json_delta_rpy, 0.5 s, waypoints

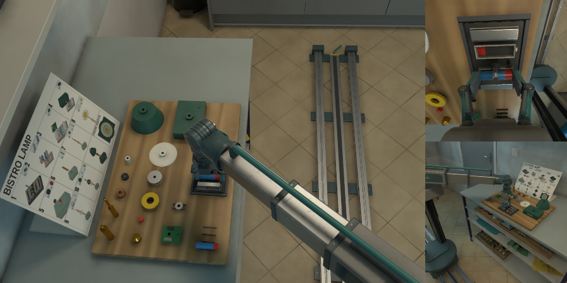R 529 572 58, 0 0 -100, 2 -100 0, 64. Base. Camera -57 397 1218, 52 13 -85, 12 -99 -8

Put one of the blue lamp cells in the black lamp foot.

{"arm": {"position": {"x": 0.0, "y": 0.1, "z": -5.7}, "rotation": {"roll": 0.0, "pitch": 0.1, "yaw": 0.0}, "grip": 0.79}, "base": {"forward": -0.5, "left": 0.0, "turn_left": 0.0}}
